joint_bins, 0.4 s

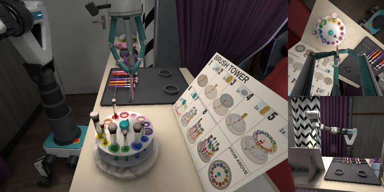R joints 116 59 -96 77 -82 103 98, 575 -371 272, 6 2 -100, -20 98 1, 5, tips 0 -5 199, 13 7 199, -5 3 199. Torso joints 335. Base. Camera 636 -796 466, -5 83 -56, 100 6 0

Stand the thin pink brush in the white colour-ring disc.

111 135 120 139 124 105 131 0 128 128 128 128 128 128 128 128 128 128 128 128 128
